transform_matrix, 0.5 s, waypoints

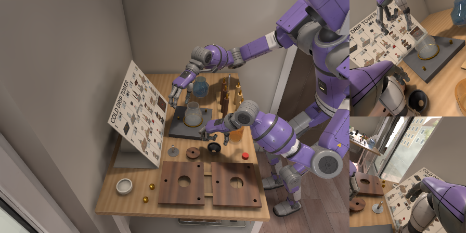R 643 -96 166, 28 24 -93, 79 50 37, 70, tips 15 4 125, 24 89 125, 7 89 125, -10 40 66. L 542 69 75, 0 0 -100, -79 61 0, 71, tips 15 -4 125, 24 -90 125, 6 -90 125, -10 -40 66. Base. Camera 817 683 827, -13 -72 -68, -97 23 -5
right matrix: -0.550 0.786 0.282 0.643 0.834 0.497 0.240 -0.096 0.049 0.367 -0.929 0.166; gripper: 0.070; thumb: 0.015 0.004 0.125; index: 0.024 0.089 0.125; middle: 0.007 0.089 0.125; ring: -0.010 0.040 0.066
left matrix: -0.608 -0.794 -0.003 0.542 -0.794 0.608 -0.002 0.069 0.003 0.001 -1.000 0.075; gripper: 0.071; thumb: 0.015 -0.004 0.125; index: 0.024 -0.090 0.125; middle: 0.006 -0.090 0.125; ring: -0.010 -0.040 0.066
base: 0.000 0.000 0.000

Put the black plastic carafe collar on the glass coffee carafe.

right matrix: -0.550 0.786 0.283 0.643 0.834 0.496 0.241 -0.096 0.049 0.369 -0.928 0.166; index: 0.023 0.089 0.125; ring: -0.010 0.041 0.065
left matrix: -0.608 -0.794 0.001 0.541 -0.794 0.608 0.005 0.070 -0.005 0.003 -1.000 0.027; middle: 0.006 -0.089 0.125
